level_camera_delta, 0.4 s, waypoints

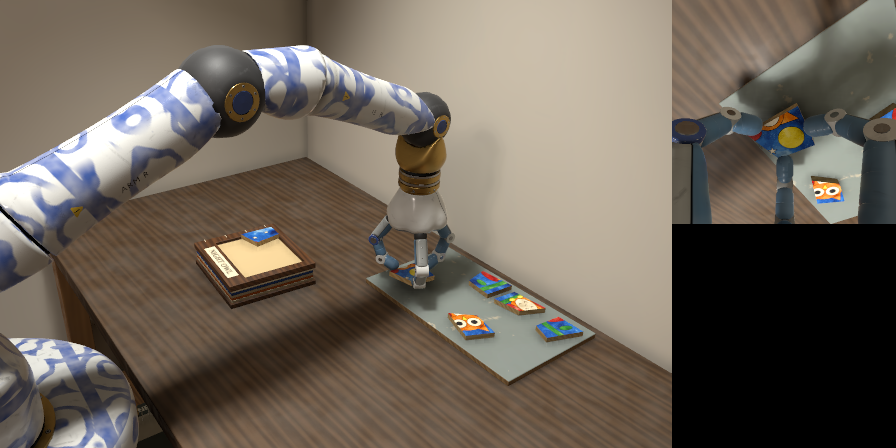R 126 564 912, 1 100 2, 89 0 -45, 45, tips 0 -31 134, 26 15 133, -26 16 134. Base. Camera 596, 1 46 89, 100 -1 0

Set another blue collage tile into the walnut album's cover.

R447449508501498501486t500503498i498499499m503496498
